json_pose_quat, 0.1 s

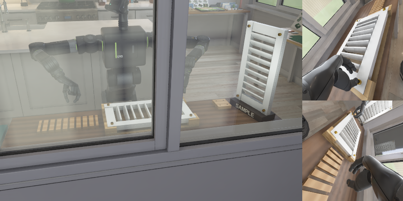R 455 -382 943, 41 -10 -91, 23 97 0, 23, tips 15 28 125, 24 65 125, 6 66 126, -10 40 66, -22 39 59. L 398 264 865, 0 -1 -100, -73 68 -1, 20, tips 15 -31 124, 24 -65 126, 6 -65 126, -10 -41 66, -21 -40 60. Base. Camera 1936 -357 1653, -86 25 -45, 27 96 1
{"right": {"position": [0.455, -0.382, 0.943], "rotation": [0.215, 0.111, 0.970, -0.025], "gripper": 0.023, "thumb": [0.015, 0.028, 0.125], "index": [0.024, 0.065, 0.125], "middle": [0.006, 0.066, 0.126], "ring": [-0.010, 0.040, 0.066], "little": [-0.022, 0.039, 0.059]}, "left": {"position": [0.398, 0.264, 0.865], "rotation": [0.001, -0.398, 0.917, -0.003], "gripper": 0.020, "thumb": [0.015, -0.031, 0.124], "index": [0.024, -0.065, 0.126], "middle": [0.006, -0.065, 0.126], "ring": [-0.010, -0.041, 0.066], "little": [-0.021, -0.040, 0.060]}, "base": [0.000, 0.000, 0.000]}

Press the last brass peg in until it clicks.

{"right": {"position": [0.455, -0.382, 0.942], "rotation": [0.215, 0.110, 0.970, -0.026], "thumb": [0.014, 0.027, 0.125], "index": [0.024, 0.066, 0.125], "little": [-0.021, 0.039, 0.059]}, "left": {"position": [0.397, 0.266, 0.849], "rotation": [-0.001, -0.398, 0.918, -0.004], "gripper": 0.023, "thumb": [0.015, -0.027, 0.125], "index": [0.024, -0.065, 0.125]}}
